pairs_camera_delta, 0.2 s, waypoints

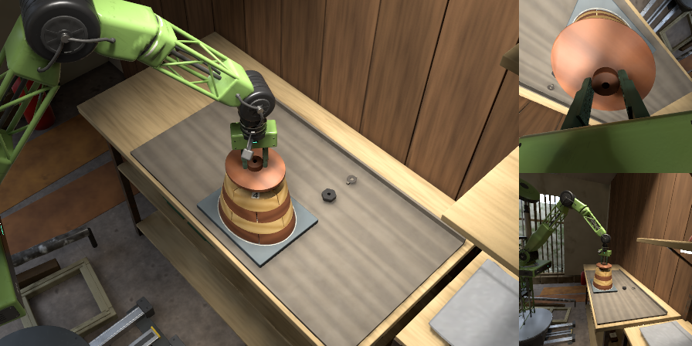R -11 -21 1497, 2 64 77, -100 8 -4, 41. Base. Camera 1372, -2 -64 -77

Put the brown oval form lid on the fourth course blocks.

position x=+0 y=+3 z=+4 grip=-15
